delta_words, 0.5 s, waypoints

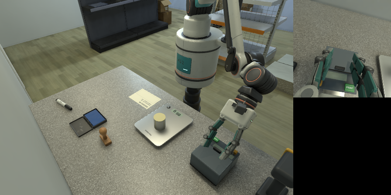R 191 520 375, -55 70 -45, -63 0 78, 55. Camera 625, -4 62 78, 100 7 0

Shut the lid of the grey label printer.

R right 1 up 1 tipaway 0 open 10
